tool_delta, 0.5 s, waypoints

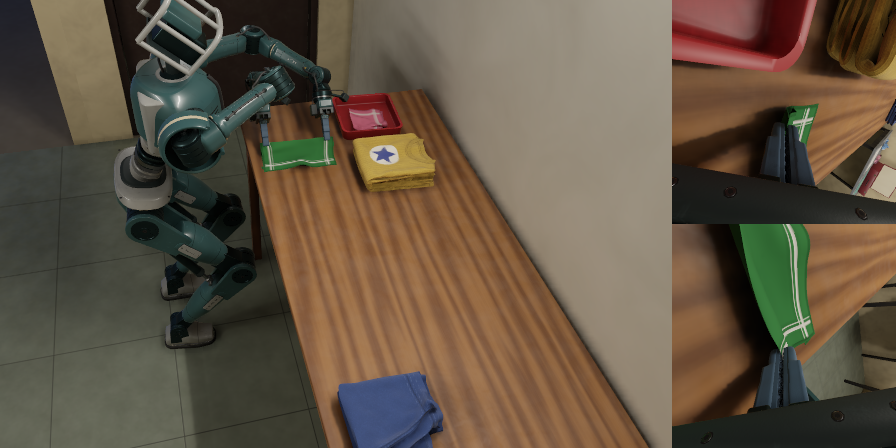R -170 1346 1708, 15 70 -70, 13 -71 -69, 2. L 34 1348 1755, 15 72 -68, 15 -70 -70, 2. Base. Camera 1384, 3 71 70, 100 -5 0

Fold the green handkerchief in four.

R503552504502500500498 L503551503501500500498
